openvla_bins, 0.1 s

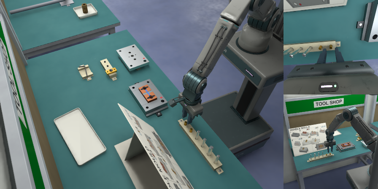R 198 103 1079, 1 67 75, -47 -66 59, 28. Base. Camera 943, -1 -66 -75

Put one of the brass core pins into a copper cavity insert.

127 132 132 128 128 128 64 128 128 128
